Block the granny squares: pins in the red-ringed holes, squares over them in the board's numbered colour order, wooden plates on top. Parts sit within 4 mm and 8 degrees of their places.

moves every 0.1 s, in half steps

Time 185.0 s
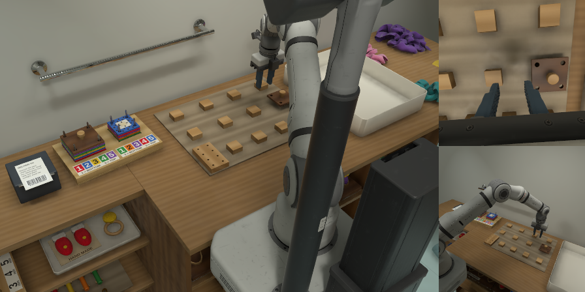C540 R548719597496600504583501556039e554619512

R592516545
R580528538499502497500
R551538524
R522540511
R503524502
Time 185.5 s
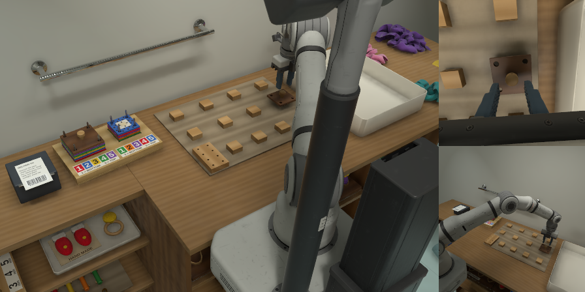C540 R564726605497600503583501555039e562630518

R500510500
hold
hold
R497514501
R497530501
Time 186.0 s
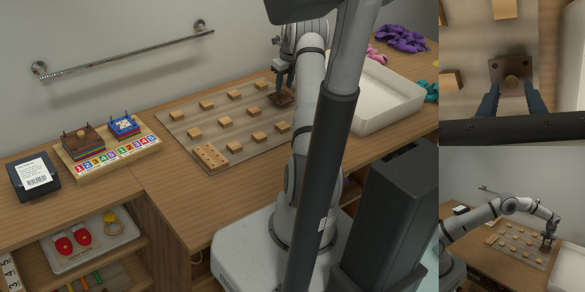C540 R564729605497600503583500555039e562632518

R497542501
R497538501
R500522500
R500508500
hold
R500500500500500500475
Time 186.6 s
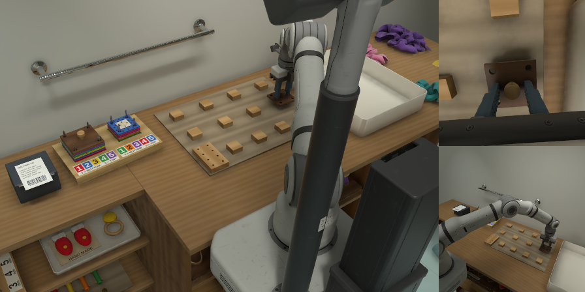C540 R564736605497600503583500555039e562636520

hold
hold
hold
hold
hold
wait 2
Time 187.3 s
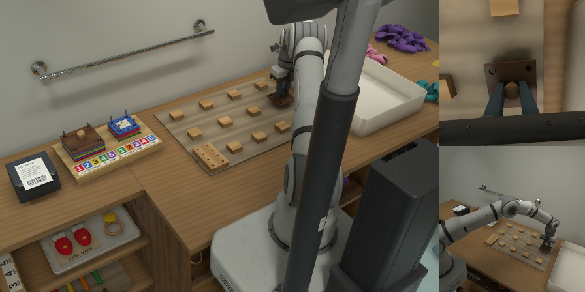C540 R564736606497600503583500555022e562636520

R500482500
R498460499
R497432498
R490416494
R464416482500498500500
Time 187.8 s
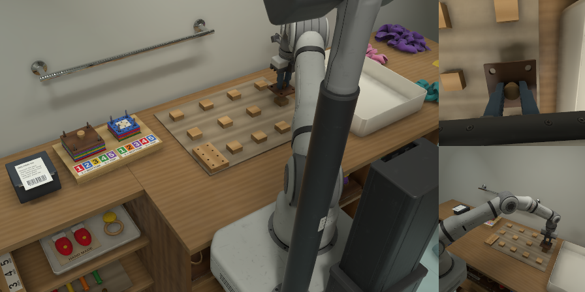C540 R563726605497600504583500555022e561629517

R435432472
R413462463
R403486459
R398498456499498502500
R397498458
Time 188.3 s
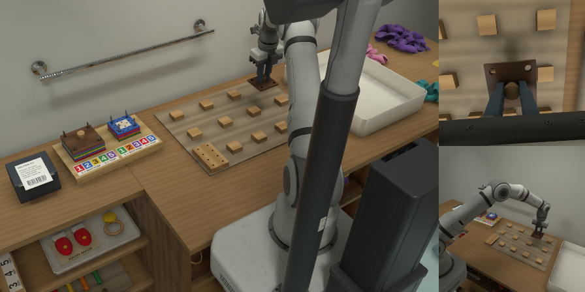C540 R541715596497600504583500556022e550616510

R398500456
R398500456500498500500
R398498456
R400500457
R399500459
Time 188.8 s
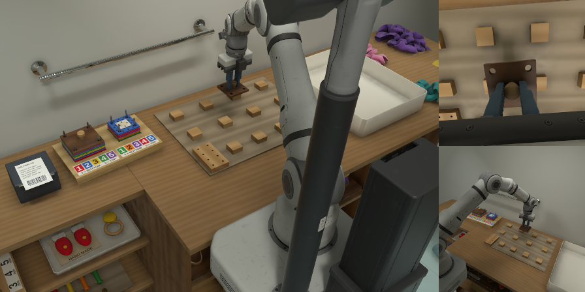C540 R515715585497600504582500557022e537611504

R399500459499498502500
R398498456
R398498456500498500500
R398498456
R400500457500498500500
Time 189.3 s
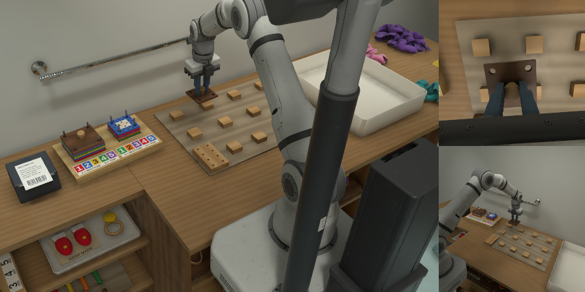C540 R488715575497600504581500558022e524610499

R400500457
R397500458
R397498458499498502500
R400498457
R400498457
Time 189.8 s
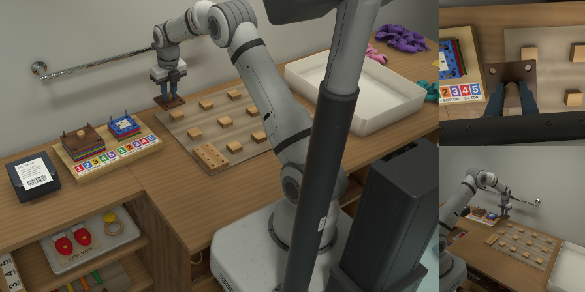C540 R461715564497600503580500560022e510613494

R398500456500498500500
R397500458
R400500457
R403500459
R413504463500498500500
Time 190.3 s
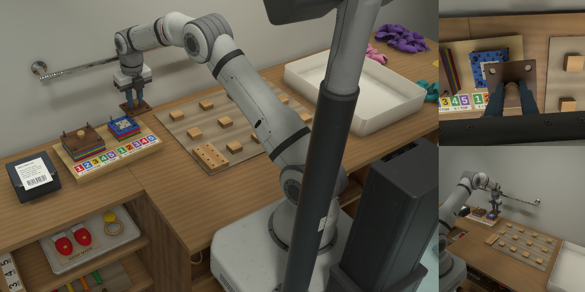C540 R435715553498600503580500560022e496621489

R440518475
R471528487
R490520496
R498506499
hold
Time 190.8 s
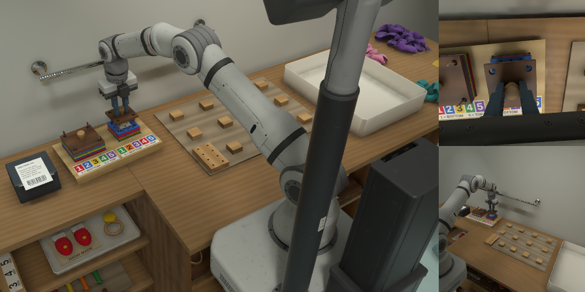C540 R426719550498600503579500561022e491627488

hold
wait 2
R500508500
R501518503499502502500
R501524503
R502524501
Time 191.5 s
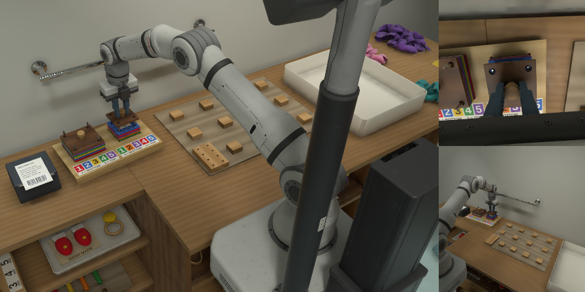C540 R427722550497600503580501560022e491628489

R499524497
R499526497
R500522500
R500514500
R500506500
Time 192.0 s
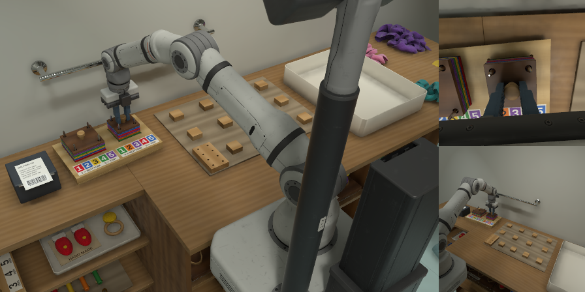C540 R426728550497600503580501560022e490631490

hold
hold
R500500500500500500516
hold
hold
hold
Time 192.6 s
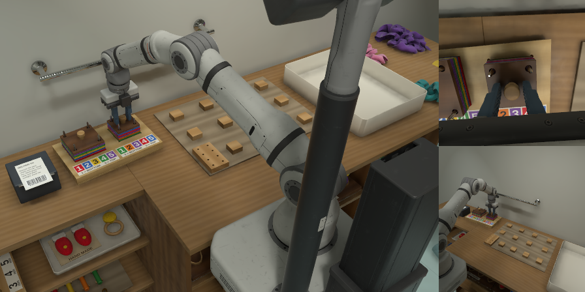C540 R426728550497600503580500560038e490631490

hold
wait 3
R500484500
R501464498
R505438496
R511422490500500500540
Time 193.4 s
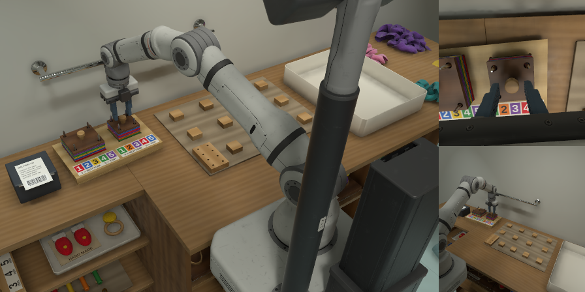C540 R427722550497600503580501560038e491628489

R526418476500500500540
R543424461500500500540
R557436446500500500540
R564446441498500499540
R564456441498500499540
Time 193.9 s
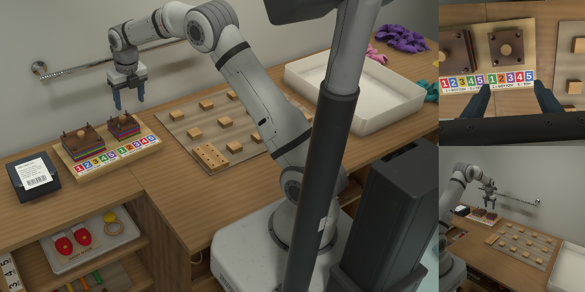C540 R438704539497600503580501560072e501606479

R560460445498500499538
R546470456
R530478469
R516490486
R505496496
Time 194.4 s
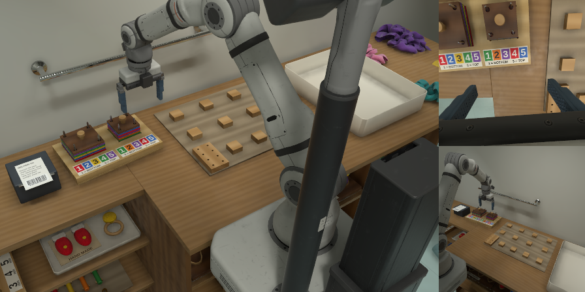C540 R448696529497600503580501560110e510594471

hold
hold
hold
hold
hold
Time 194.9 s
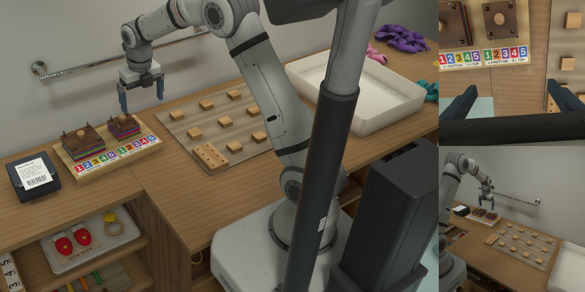C540 R448696529497600502580501560110e510594471

hold
hold
hold
hold
hold
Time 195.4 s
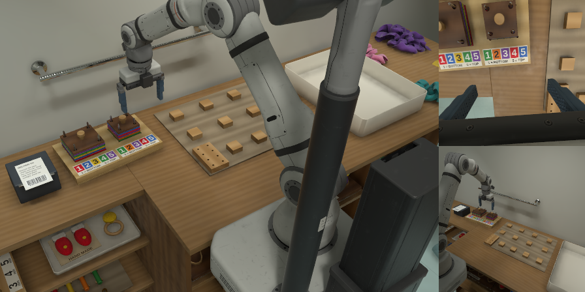C540 R448696529497600502580501560110e510594471

done
